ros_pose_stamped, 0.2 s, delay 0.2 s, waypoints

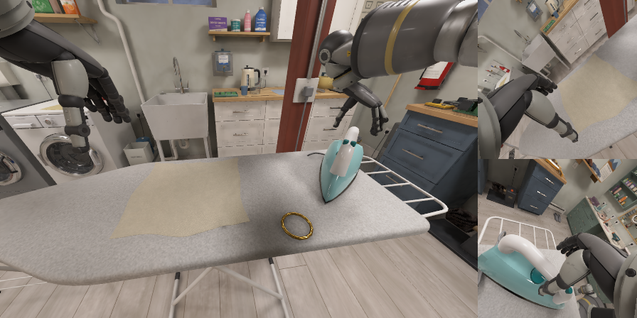R 722 -387 1043, 0 0 -100, -62 -79 0, 75, tips 13 -4 104, 18 83 105, 3 83 105, -10 84 102, -23 82 89. L 582 136 1122, 0 0 -100, -100 0 0, 81, tips 13 10 103, 18 -89 104, 3 -90 105, -11 -90 102, -24 -88 86. Camera 354 -13 1201, 84 -12 -53, -14 -99 0
right_pose: {position: {x: 0.7220, y: -0.3865, z: 1.0428}, orientation: {x: -0.945, y: 0.327, z: -0.001, w: 0.000}}
right_gripper: {position: 0.0748}
right_thumb: {thumb_x: 0.0128, thumb_y: -0.0044, thumb_z: 0.1044}
right_index: {index_x: 0.0177, index_y: 0.0828, index_z: 0.1054}
right_middle: {middle_x: 0.0034, middle_y: 0.0831, middle_z: 0.1052}
right_ring: {ring_x: -0.0104, ring_y: 0.0835, ring_z: 0.1022}
right_little: {little_x: -0.0228, little_y: 0.0820, little_z: 0.0889}
left_pose: {position: {x: 0.5817, y: 0.1361, z: 1.1221}, orientation: {x: 0.707, y: -0.707, z: 0.000, w: 0.000}}
left_gripper: {position: 0.0806}
left_thumb: {thumb_x: 0.0126, thumb_y: 0.0103, thumb_z: 0.1033}
left_index: {index_x: 0.0177, index_y: -0.0890, index_z: 0.1043}
left_middle: {middle_x: 0.0034, middle_y: -0.0895, middle_z: 0.1053}
left_ring: {ring_x: -0.0105, ring_y: -0.0901, ring_z: 0.1021}
left_little: {little_x: -0.0236, little_y: -0.0879, little_z: 0.0857}

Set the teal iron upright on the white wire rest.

right_pose: {position: {x: 0.7222, y: -0.3866, z: 1.0433}, orientation: {x: -0.945, y: 0.326, z: -0.001, w: 0.000}}
right_gripper: {position: 0.0743}
right_thumb: {thumb_x: 0.0127, thumb_y: -0.0045, thumb_z: 0.1043}
right_index: {index_x: 0.0177, index_y: 0.0829, index_z: 0.1054}
right_ring: {ring_x: -0.0105, ring_y: 0.0837, ring_z: 0.1022}
right_little: {little_x: -0.0231, little_y: 0.0821, little_z: 0.0884}
left_pose: {position: {x: 0.5819, y: 0.1359, z: 1.1218}, orientation: {x: 0.707, y: -0.707, z: 0.000, w: 0.001}}
